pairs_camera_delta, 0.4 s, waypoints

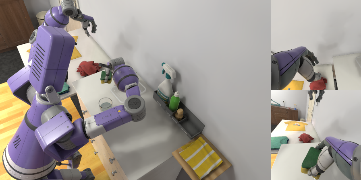R -181 -90 1247, -36 64 68, 0 -73 68, 73, tips 15 5 125, 23 93 128, 7 93 125, -10 43 56. L -280 -362 1249, 5 71 70, -52 62 -59, 32, tips 15 -23 124, 23 -70 126, 6 -70 125, -10 -40 66. Base. Camera 1955, 2 -67 -74

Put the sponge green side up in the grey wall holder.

R: position x=+36 y=+30 z=-52 rotation rx=-1.3 ry=+11.6 rz=+13.8 grip=-15 thumb thumb_x=+0 thumb_y=+6 thumb_z=+0 index index_x=+0 index_y=+2 index_z=-1 middle middle_x=+0 middle_y=-3 middle_z=+0 ring ring_x=+0 ring_y=+0 ring_z=+0 | L: position x=+0 y=+0 z=+0 rotation rx=+0.0 ry=-0.1 rz=+0.0 thumb thumb_x=+0 thumb_y=+1 thumb_z=+0 index index_x=+0 index_y=+0 index_z=+0 middle middle_x=+0 middle_y=+0 middle_z=+0 ring ring_x=+0 ring_y=+0 ring_z=+0
